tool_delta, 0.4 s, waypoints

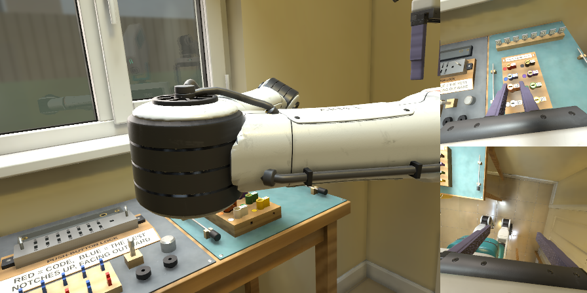R 510 29 740, 0 100 0, 84 0 55, 128. L 1 252 627, -35 81 48, 84 4 54, 33. Base. Camera 1174, -2 22 98, 100 9 0

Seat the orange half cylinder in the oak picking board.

R500500500 L487499518496501498467 B500500500
